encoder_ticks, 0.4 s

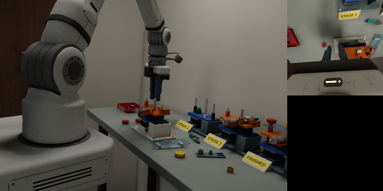R joints -20 29 109 1 42 32, 531 173 116, -1 0 -100, -22 -98 0, 25. Torso joints 471. Base. Camera -233 -660 349, 63 75 -20, 77 -64 5
1820,2382,3290,2054,2524,2413,25,471,0,0,2048

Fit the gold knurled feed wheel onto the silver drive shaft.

1956,2310,3393,2048,2496,2281,25,471,0,0,2048
